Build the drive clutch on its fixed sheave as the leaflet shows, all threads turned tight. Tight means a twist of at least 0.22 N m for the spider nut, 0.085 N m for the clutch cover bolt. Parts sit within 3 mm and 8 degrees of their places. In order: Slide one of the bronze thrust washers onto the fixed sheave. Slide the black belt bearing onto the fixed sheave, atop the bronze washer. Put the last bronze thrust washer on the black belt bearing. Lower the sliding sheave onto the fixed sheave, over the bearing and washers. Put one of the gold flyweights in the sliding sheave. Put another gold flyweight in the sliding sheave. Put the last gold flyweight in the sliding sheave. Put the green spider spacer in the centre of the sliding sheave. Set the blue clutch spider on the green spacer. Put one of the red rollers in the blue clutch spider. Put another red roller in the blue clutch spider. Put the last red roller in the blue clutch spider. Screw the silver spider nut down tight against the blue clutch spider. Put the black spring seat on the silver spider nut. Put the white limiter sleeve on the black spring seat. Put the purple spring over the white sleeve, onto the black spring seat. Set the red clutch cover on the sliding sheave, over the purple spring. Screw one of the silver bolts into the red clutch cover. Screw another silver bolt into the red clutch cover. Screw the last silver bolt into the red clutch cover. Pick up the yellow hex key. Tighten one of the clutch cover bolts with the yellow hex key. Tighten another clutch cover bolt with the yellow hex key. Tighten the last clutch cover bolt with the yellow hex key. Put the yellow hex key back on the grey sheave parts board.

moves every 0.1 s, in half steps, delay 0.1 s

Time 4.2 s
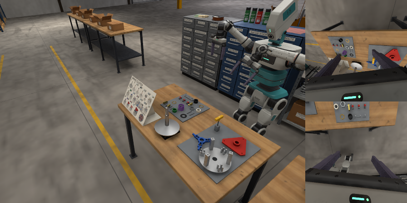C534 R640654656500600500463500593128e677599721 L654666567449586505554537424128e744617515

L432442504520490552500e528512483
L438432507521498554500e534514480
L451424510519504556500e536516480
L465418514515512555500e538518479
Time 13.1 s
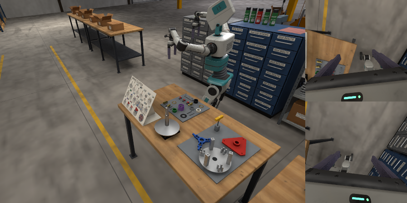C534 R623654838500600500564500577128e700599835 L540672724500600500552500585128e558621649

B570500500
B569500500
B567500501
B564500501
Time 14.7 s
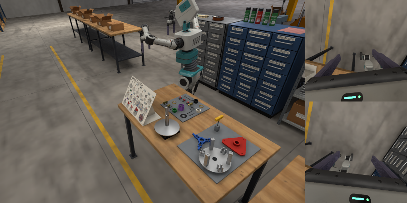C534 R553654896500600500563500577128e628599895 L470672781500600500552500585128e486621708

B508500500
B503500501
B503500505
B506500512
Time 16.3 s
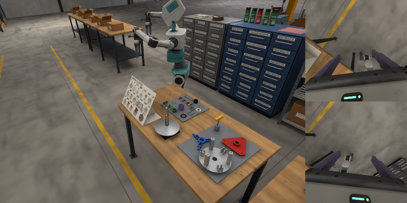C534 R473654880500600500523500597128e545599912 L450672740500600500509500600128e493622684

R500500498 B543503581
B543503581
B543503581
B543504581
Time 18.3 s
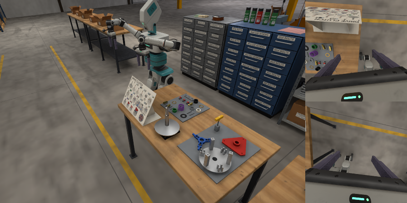C534 R379654764500600500441500581128e398599836 L470672656500600500429500571128e543621653

hold
hold
hold
B502500500
B506500499
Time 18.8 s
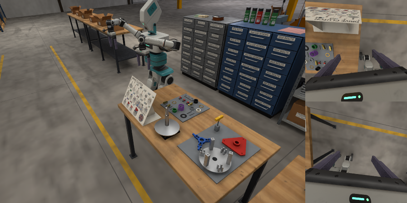C534 R379654765500600500441500581128e398600836 L470672656500600500430500571128e543621653

B513500498
B520500498
B526500497
B531500496
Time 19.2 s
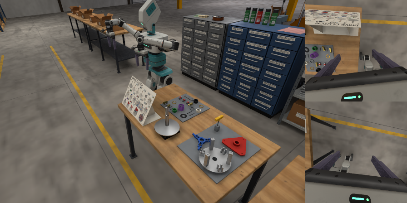C534 R375654762500600500441500581128e394600834 L465671654500600500430500571128e538621650

B537500495
B543500494
B548500494
B552499494
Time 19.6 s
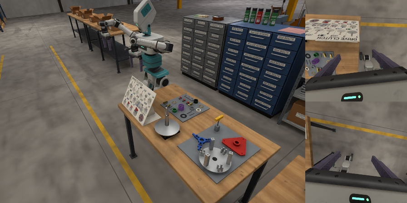C534 R362654755500600500442500582128e382600826 L451671645500600500431500572128e524621640

B556499493
B560500492
B563500492
B566499491
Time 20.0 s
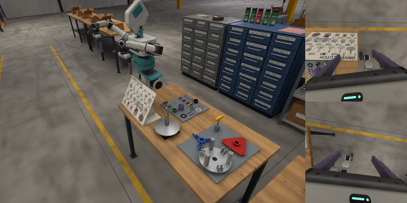C534 R341654744500600500444500583128e363600814 L427671632500600500433500574128e500621625

B568499491
B570499491
B571500491
B572500491
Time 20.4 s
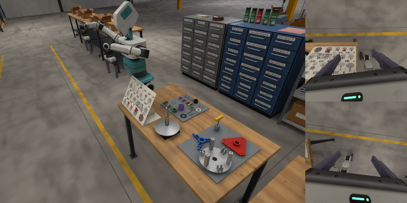C534 R312654729500600500447500585128e333600797 L395672614500600500435500576128e464621603

B572499491
B571499491
B569499491
B568500491
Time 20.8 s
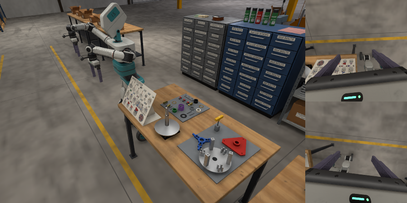C534 R288654717500600500449500586128e313600787 L368672601500600500437500577128e440621590

B566500491
B563500492
B559499493
B555499493
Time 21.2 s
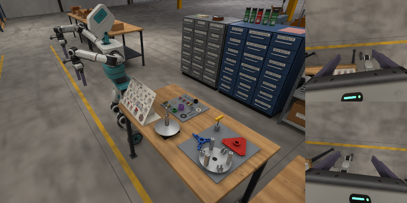C534 R262654706500600500451500587128e290600775 L339672587500600500439500579128e411621575

B551500493
B547500494
B542500495
B536500495
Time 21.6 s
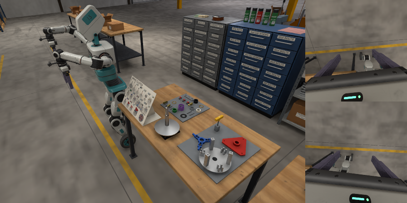C534 R242654697500600500453500588128e271600766 L316672577500600500441500580128e388621563

B530500496
B524500497
B518500498
B512500498
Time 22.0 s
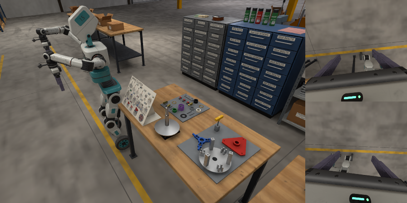C534 R230654692500600500454500589128e259600760 L303672571500600500442500581128e374621557

B506500499
B503500502
B504500507
B507500514
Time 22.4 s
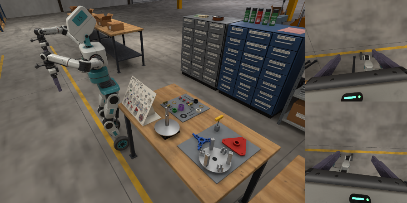C534 R227654691500600500454500589128e256600759 L299672570500600500442500581128e371621555

B511500520
B516500526
R500500498 B520500532
L500500498 B522501539
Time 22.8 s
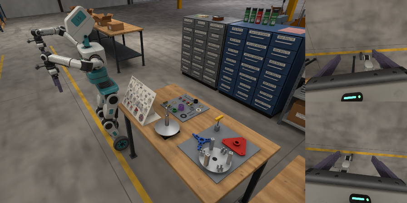C534 R223654682500600500449500586128e248600751 L303671565500600500437500578128e375621554

B525501544
B528501549
R500500498 L500502500 B531502554
L500502500 B534502559
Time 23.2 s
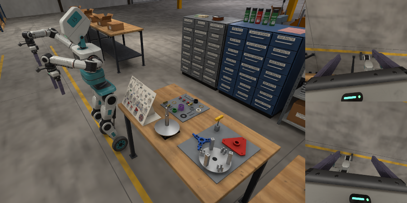C534 R216654658500600500438500579128e232599731 L310671553500600500427500569128e383621552

B536502564
L502500498 B538502568
B540503571
B542503574
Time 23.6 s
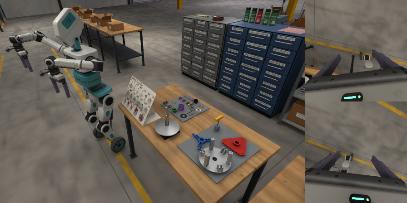C534 R211654623500600500424500565128e212599697 L324672539500600500415500553128e396621552

B544503577
B545503579
R500500498 B546504581
R502500498 B547504582
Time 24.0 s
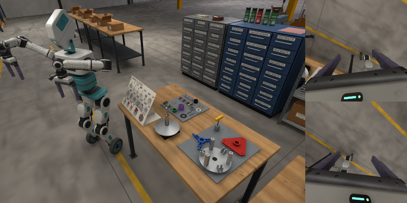C534 R214654581500600500411500545128e198599653 L344672525500600500405500532128e411622555

B547503583
B547503583
L500500502 B547504583
B547504582
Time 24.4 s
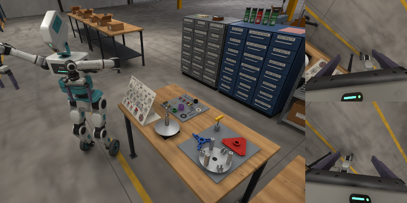C534 R229654536500600500402500521128e195599602 L368672516500600500400500506128e426622562

B546503581
B545503579
B543503577
B542503574
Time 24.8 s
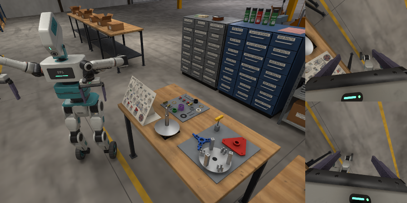C534 R254654498500600500400500496128e205599554 L394672513500600500402500481128e438622572

B540503571
B538503567
R498500502 B536502563
B534501559
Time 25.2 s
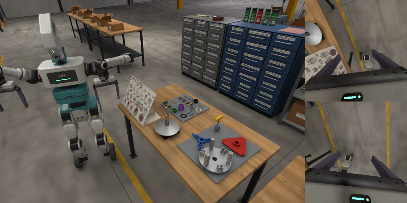C534 R283654471500600500403500474128e223599514 L417672517500600500408500460128e447622584

B531501554
B528501549
L500500500 B525501544
B521501538
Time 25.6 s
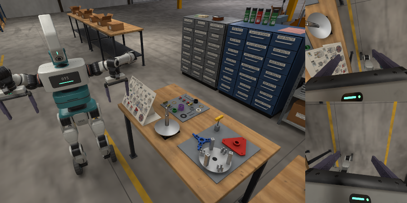C534 R309654455500600500409500458128e242599487 L433672522500600500416500445128e451622593

B518501532
L498498500 B515501526
R498500500 B511500520
B507500514
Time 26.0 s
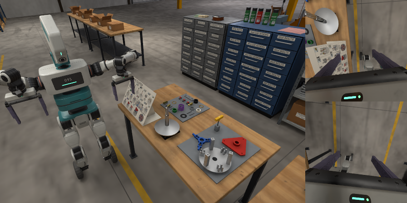C534 R326654447500600500414500449128e257599473 L443672527500600500422500437128e453621600

R496498500 L498500500 B504500507
hold
hold
hold
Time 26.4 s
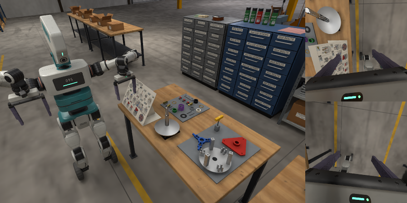C534 R330654446500600500415500447128e260600469 L445672528500600500424500435128e454621601

hold
hold
hold
B504500504
B512500510
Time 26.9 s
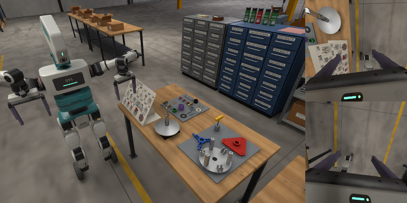C534 R330654446500600500415500447128e260600469 L445672528500600500424500435128e454621601

B521500517
B530501524
R504502498 B538501531
B545501537
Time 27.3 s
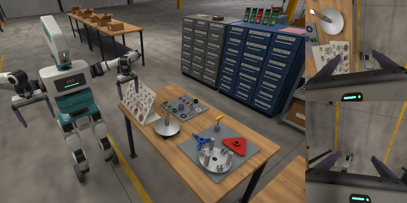C534 R341654439500600500418500443128e270600459 L451672527500600500427500431128e457621600

L502502500 B550502542
B556503546
L502500502 B561503550
B564503553
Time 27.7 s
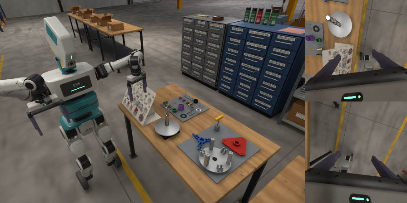C534 R370654425500600500426500433128e298600436 L469672526500600500437500423128e465621600

B566503555
B568504557
L500502502 B569504557
R502500502 B568504556
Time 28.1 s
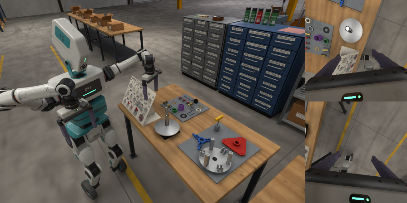C534 R412654411500600500438500421128e339600410 L492671528500600500451500413128e476621600

B566503555
B563503553
B559503549
B554502545
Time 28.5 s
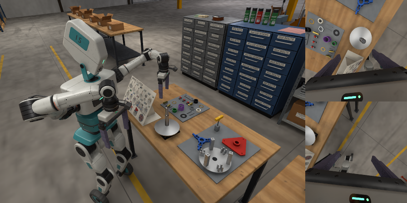C534 R462654406500600500454500411128e394599389 L518672535500600500468500405128e489622603

B549502540
L498498500 B542501535
B535501529
B527501523
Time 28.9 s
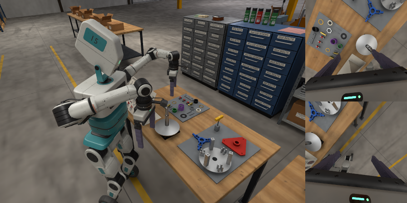C534 R490654406500600500464500407128e419599383 L532672541500600500478500402128e495622605

L498498498 B519500516
R496498498 B510500508
hold
hold
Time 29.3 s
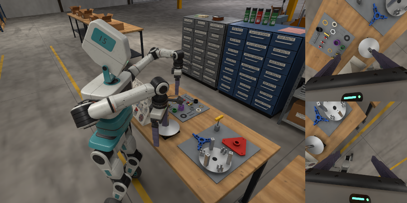C534 R503654408500600500469500405128e434600381 L538672544500600500483500401128e498621606

hold
hold
hold
hold
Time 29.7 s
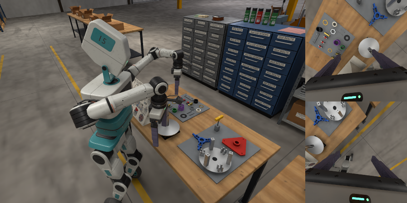C534 R502654408500600500469500405128e433600381 L537672544500600500483500401128e498621606

L500500500
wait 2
B500500504
B500500514
B500500524
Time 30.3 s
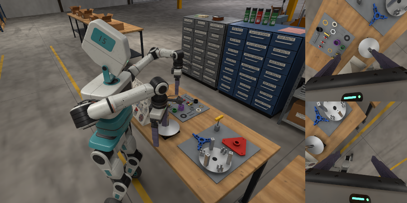C534 R503654408500600500469500405128e434600381 L537672545500600500484500401128e497621606

L500500502 B500500524
B500500513
hold
hold
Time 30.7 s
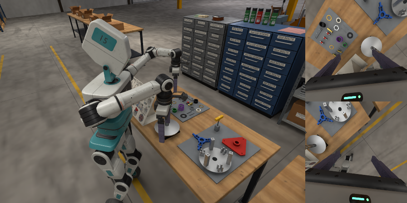C534 R508654414500600500475500403128e441600382 L535672553500600499490499401128e491621611

hold
hold
hold
hold
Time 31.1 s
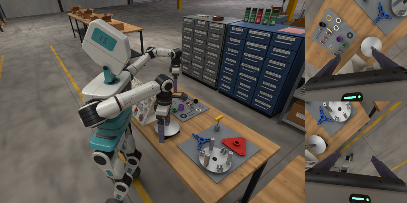C534 R508654413500600500475500403128e441600382 L535672552500600500489500401128e491621611

L511510507500500498497
L526522517500500496489
L545538527499498492500
L561552537499498488483
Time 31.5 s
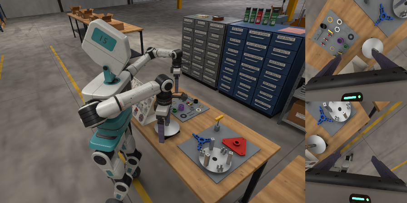C534 R508654413500600500475500403128e441600382 L539675554502600499490500401117e491623612

L572562546498498486500
L580570549498498484490
L585572550500500484500
L585570552500500484490
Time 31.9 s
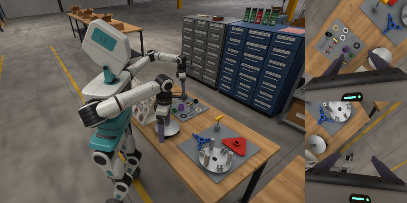C534 R508654413500600500475500403128e441600382 L555689564512599498491499400097e490629614

L585570552498498482500
L585570552498498482490e504516500
L585570552500498482500
L585570550500498482491
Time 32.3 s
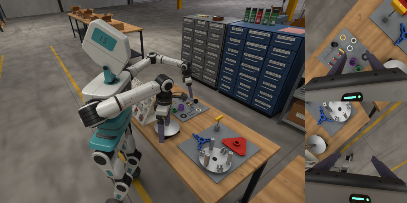C534 R508654413500600500475500403128e441600382 L573705576523597498492500400077e492634614

L584570548498498482500
L585570550498498482491
L580570549500498482500
L576570545500498484496
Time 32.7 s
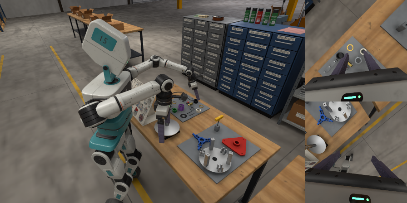C534 R508654413500600500475500403128e441600382 L592721588534594497493500400059e497640610

L558564533499498488500
L541556521499500490500
L523538511
L508522503
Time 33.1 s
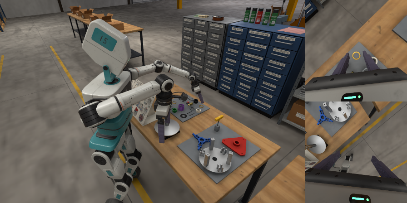C534 R508654413500600500475500403128e441600382 L603734594541591497493500400055e503648603

L502508498
hold
L500500500
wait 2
L502516500502498500500
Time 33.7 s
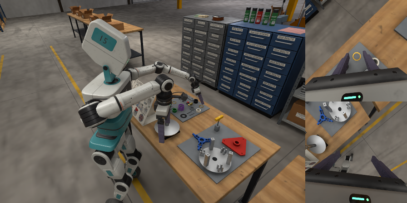C534 R508654413500600500475500403128e441600382 L603736594542591497494500400055e504650602

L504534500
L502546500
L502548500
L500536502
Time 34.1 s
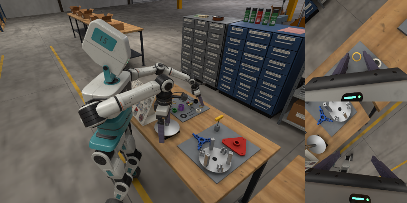C534 R508654413500600500475500403128e441600382 L604742594542591498494500400055e505653600

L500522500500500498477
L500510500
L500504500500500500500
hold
